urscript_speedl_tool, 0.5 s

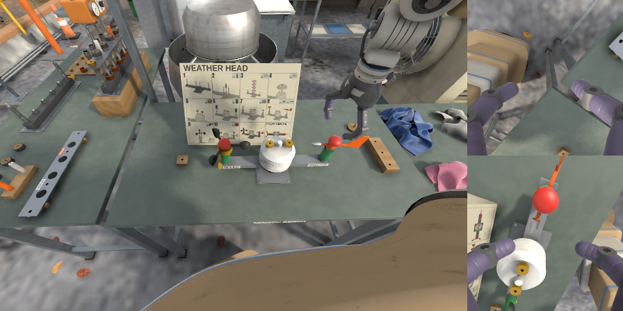R 281 367 367, -1 100 0, 31 0 -95, 60, tips 0 -39 138, 0 38 139. L -492 346 60, 0 100 0, -67 0 74, 56, tips 0 37 146, 0 -36 146. Base. Camera 599, 0 81 59, 100 0 0

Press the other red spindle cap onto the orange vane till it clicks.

speedl(in_tool([-0.027, 0.004, -0.033, 0.00, 0.01, 0.49]), a=5) # right
rq_move(132) # right
set_thumb([0.000, 0.000, 0.000]) # right
set_index([0.000, 0.000, 0.000]) # right
speedl(in_tool([0.000, 0.000, 0.000, 0.00, 0.00, 0.00]), a=5) # left
rq_move(140) # left
set_thumb([0.000, 0.000, 0.000]) # left
set_index([0.000, 0.000, 0.000]) # left
set_base([0.000, 0.000, 0.000])
